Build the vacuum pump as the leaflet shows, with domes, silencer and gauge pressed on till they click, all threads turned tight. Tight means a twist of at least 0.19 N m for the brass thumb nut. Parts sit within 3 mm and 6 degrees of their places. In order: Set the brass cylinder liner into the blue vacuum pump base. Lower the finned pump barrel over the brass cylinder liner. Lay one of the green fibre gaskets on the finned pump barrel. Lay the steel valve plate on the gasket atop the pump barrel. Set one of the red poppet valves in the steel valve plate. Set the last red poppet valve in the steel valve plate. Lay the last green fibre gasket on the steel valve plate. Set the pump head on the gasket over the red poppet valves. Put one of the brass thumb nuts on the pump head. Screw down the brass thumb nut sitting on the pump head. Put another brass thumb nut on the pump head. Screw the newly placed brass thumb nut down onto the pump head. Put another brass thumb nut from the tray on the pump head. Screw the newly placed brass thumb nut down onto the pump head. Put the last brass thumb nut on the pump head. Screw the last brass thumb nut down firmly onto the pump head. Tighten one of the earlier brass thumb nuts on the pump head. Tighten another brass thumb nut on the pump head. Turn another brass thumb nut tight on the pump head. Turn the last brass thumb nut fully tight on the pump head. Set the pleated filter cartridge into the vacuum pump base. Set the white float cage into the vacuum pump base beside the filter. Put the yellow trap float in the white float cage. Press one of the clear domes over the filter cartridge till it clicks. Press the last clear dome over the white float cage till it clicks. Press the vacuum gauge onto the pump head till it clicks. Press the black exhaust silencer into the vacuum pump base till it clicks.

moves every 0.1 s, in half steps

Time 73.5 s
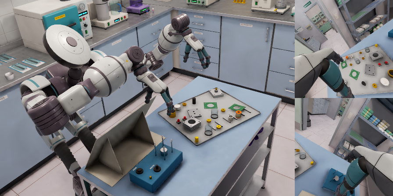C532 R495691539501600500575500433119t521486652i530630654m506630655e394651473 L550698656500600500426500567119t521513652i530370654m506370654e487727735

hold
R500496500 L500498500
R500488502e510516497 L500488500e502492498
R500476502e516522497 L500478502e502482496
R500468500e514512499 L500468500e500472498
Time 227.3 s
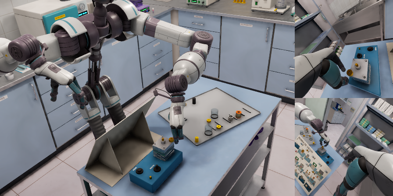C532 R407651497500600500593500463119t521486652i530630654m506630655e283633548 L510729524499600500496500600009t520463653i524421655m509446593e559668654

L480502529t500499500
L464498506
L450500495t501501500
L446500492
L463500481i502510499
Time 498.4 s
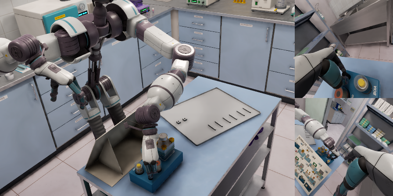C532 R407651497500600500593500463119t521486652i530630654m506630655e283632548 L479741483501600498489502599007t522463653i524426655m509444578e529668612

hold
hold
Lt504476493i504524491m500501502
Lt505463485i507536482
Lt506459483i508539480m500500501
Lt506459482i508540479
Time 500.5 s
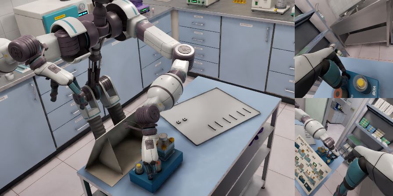C532 R407651497500600500593500463119t521486652i530630654m506630655e283632548 L479742483501600498488502599006t520462653i524427655m509444579e529668612

Li505526489
Lt504475492i505525490
L502496500
L500500500t502476492i501525490
L498500502t501476492
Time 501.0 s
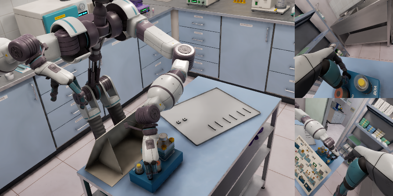C532 R407650497501600500593500463119t521486652i530630654m506630655e283632548 L479742484501600498488502599006t522462653i528427655m509444579e529668612

hold
hold
hold
L500500500500500500500
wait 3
L500498500t503481494i501519493
L502496500t501494498i500506498
Lt500501500i500499500
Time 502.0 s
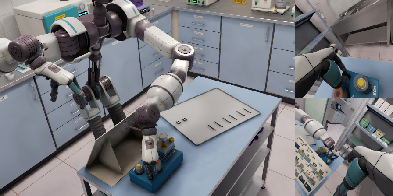C532 R407651497501600500593500463119t521486652i530630654m506630655e283632548 L479742483501600498488502599007t521462653i527426655m509444579e529668612

hold
Li500499500
Lt500500499
Lt500502500i500497500
L498498500t500506500i498492499m500501504
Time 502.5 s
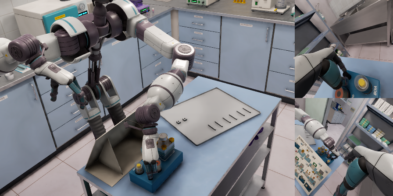C532 R407651497501600500593500463119t521486652i530630654m506630655e283632548 L479741484501600498488502599010t521464653i527424656m509444579e529668612

L498482500t500509500i497488499m500500507
L500460500500502500500t500510500i496488499m500500507
L500434502t501510500i497489500m499500507
L500418502t501510500i498490500m499501506e514452497
L500406502t500511500i498490500m500501506e514442497
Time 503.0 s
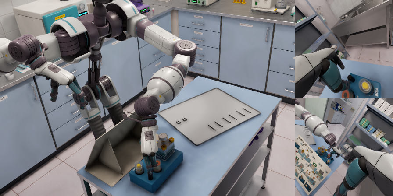C532 R407651497501600500593500463119t521486652i530630654m506630655e283632548 L479728484501600498489502599032t522478653i522407655m508445589e532661612

L504406504t500511500i499490500e514446501
L513410517t500506500e523450514
L528420536t500502500e536456529
L540434553502500502500e549466545
L550452566e554474558
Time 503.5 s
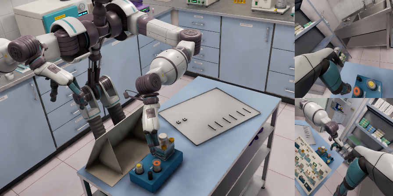C532 R407651497501600500593500463119t521486652i530630654m506630655e283632548 L484705491501600498489502599046t521487653i521397655m509445593e540649618

L551466568504500502500e552480562
L548470561e546484559
L535480546e533490546
L524488532e522492532
L511494515
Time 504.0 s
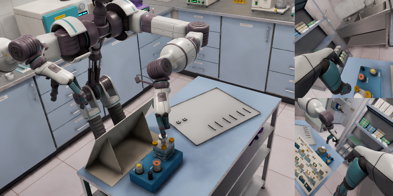C532 R407651497501600500593500463119t521486652i530630654m506630655e283632548 L495698505500600499489501599046t521487653i521397655m509445593e551645632

L504502504
hold
hold
hold
hold
